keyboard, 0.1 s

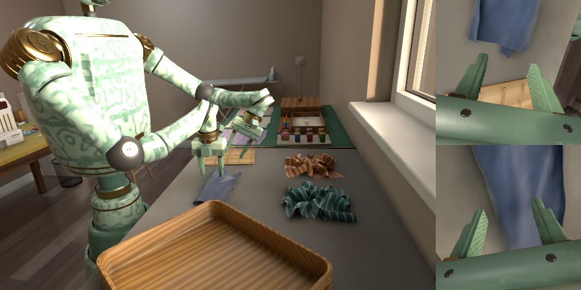R -53 402 885, 1 100 4, 97 0 -26, 55. L 33 367 979, -50 86 -6, -84 -47 26, 50. Base. Camera 454, -3 33 95, 100 8 0

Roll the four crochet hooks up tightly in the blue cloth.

R> d1 f2
